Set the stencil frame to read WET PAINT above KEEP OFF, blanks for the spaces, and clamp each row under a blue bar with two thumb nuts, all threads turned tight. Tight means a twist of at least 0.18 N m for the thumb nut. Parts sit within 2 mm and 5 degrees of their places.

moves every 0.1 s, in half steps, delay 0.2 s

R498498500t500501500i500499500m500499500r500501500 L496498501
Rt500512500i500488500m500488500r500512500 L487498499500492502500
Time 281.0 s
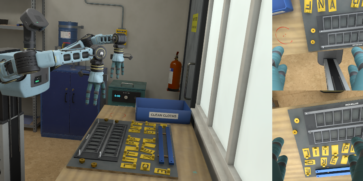C513 R455586574500600500519500598112t519434631i519566631m481566631r481434631e386543542 L474575681500600500481500402112t519566631i519434631m481434631r481566631e419532734

L473498498501480504500
R496500501t500511499i500489499m500489499r500511499 L447500493500460508500
Rt500511499i500490499m500490499r500510499 L420500489501436514500
Rt500512500i500489500m500489500r500511500 L399498485498418519500
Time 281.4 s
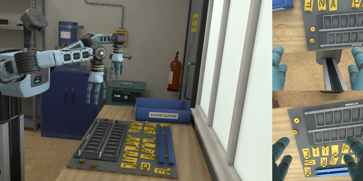C513 R455586574500600500519500598094t519445631i519555632m481555632r481445632e386543542 L471575681499600500487500401112t519566631i519434631m481434631r481566631e419532734

Rt500513500i500488500m500488500r500512500 L386498484496408521500e471488535
Rt500513500i500488500m500488500r500512500 L382498482494404522500e464490542
Rt500512500i500488500m500488500r500512500 L378500483491404522500e458494550
Rt500505500i500488500m500488500r500512500 L378498483488402521500
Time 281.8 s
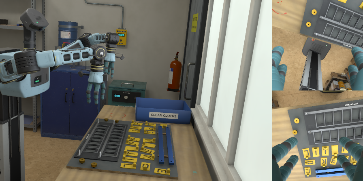C513 R455586574500600500519500598067t519460631i519543631m481543631r481457631e386543542 L456575678491599496530499405112t519566631i519434631m481434631r481566631e415531739

Rt500505500i500495500m500495500r500505500 L378498483486402519500
R498498500i500495500m500495500r500505500 L378498483483402518500
Rt500504499i500495499m500495499r500505499 L378500483481404516500
Rt500508498i500487497m500487497r500513497 L390500485482416512500
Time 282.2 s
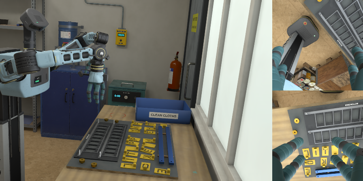C513 R455586574500600500519500598047t519469631i519532631m481532631r481468631e386543542 L437575675487598483575499434112t519566631i519434631m481434631r481566631e407530749

Rt500503499i500496499m500496499r500504499 L412500488484434510500e461536547
Rt500498501i500502501m500502501r500498501 L441500492489456506500
hold
hold
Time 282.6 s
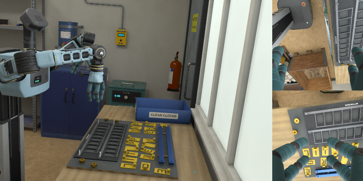C513 R455586574500600500519500598033t519475630i519524630m481524630r481476630e386543542 L420575672492595469597499474112t519566631i519434631m481434631r481566631e398535759

hold
L496498499
hold
hold
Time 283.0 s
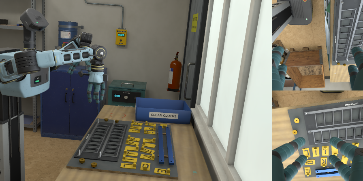C513 R455586574500600500519500598041t519471631i519528631m481528631r481472631e387543542 L418575671493594466598500481112t519566631i519434631m481434631r481566631e396537761

hold
R496498501 L496498501
hold
R494498501
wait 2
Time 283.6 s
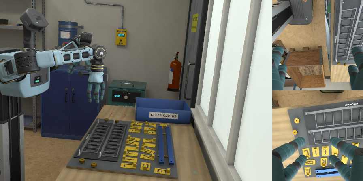C513 R455586574500600500519500598041t519471631i519528631m481528631r481471631e386543542 L418575672493594466598500480112t519566631i519434631m481434631r481566631e396537761

hold
hold
B502503503
B508512511
L498500502 B515524522
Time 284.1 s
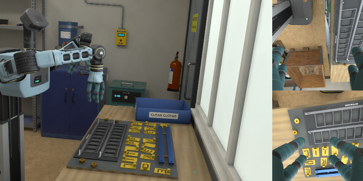C513 R455586574500600500519500598041t519471631i519529631m481529631r481471631e386543542 L418575672493594466598500480112t519566631i519434631m481434631r481566631e396537761

R506500509 B521536532
B526545540
B529552546
B531554548
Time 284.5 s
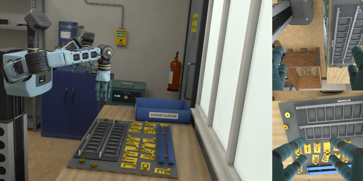C513 R466586587500600501513499599041t519471631i519528631m481528631r481471631e400543553 L423574683495594467599500486112t519566631i519434631m481434631r481566631e397537772

B530553548
B528549544
B524542538
B519533530
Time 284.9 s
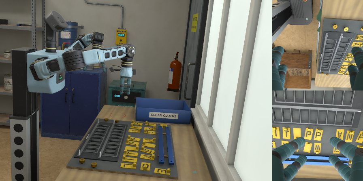C513 R491586628500600500499500600041t519471631i519529631m481529631r481471631e429543582 L435575717500594466600501500112t519566631i519434631m481434631r481566631e396537799

B513522520
B506510509
hold
hold
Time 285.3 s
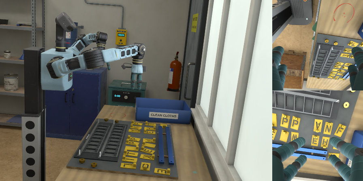C513 R503586656500600499490501600041t519471631i519529631m481529631r481471631e446543604 L439575739503594465600500509112t519566631i519434631m481434631r481566631e393537817

hold
hold
hold
hold
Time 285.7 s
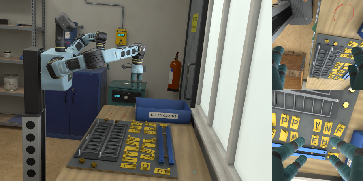C513 R503586655500600500490500599041t519471631i519529631m481529631r481471631e447543605 L439574737503594466600500510112t519566631i519434631m481434631r481566631e393537818

hold
hold
hold
hold
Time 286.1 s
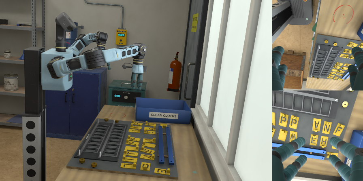C513 R503586656500600500490500599041t519471631i519529631m481529631r481471631e447543605 L439575739503594466600500510112t519566631i519434631m481434631r481566631e393537818

hold
R498498500
R498492498e500494502 L498492498e502492500
R498478498e500480502 L496478499e502478500
